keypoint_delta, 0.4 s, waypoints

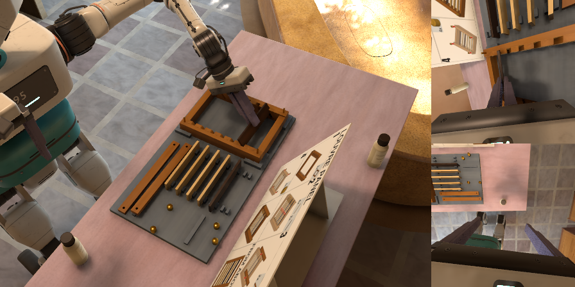R -406 690 463, 0 100 0, -64 0 -77, 128. L 75 961 817, 47 82 -34, -71 58 41, 6. Base. Camera 1023, -3 79 61, 100 3 0

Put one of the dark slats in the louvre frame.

R501500500 L508519485509497509501504513 B500500500
